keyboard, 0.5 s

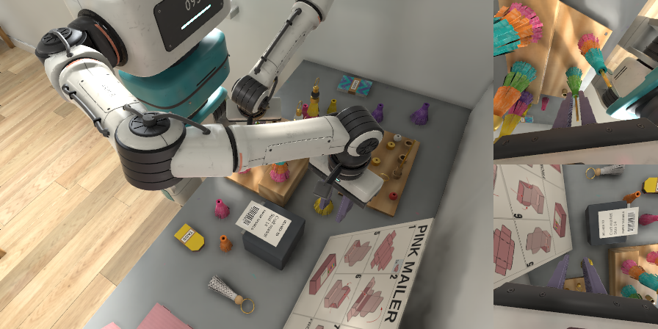R 137 630 325, 0 100 0, -67 0 74, 33. L -23 655 620, 2 86 50, -100 0 4, 16. Base. Camera 773, -7 81 59, 100 8 0

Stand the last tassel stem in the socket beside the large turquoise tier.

R> d7 r3 w5 L> r13 z17
